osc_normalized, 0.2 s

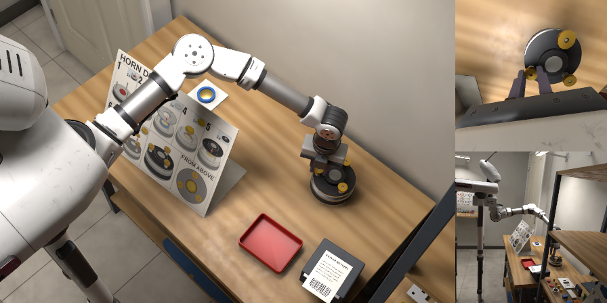R 750 -303 892, 0 1 -100, 44 -90 -1, 24. Base. Camera 62 -655 2195, 36 37 -85, 70 -72 -1

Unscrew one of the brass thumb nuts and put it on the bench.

[0.000, 0.000, 0.000, -0.005, -0.002, 0.653, 0.64, 0.000, 0.000, 0.000]
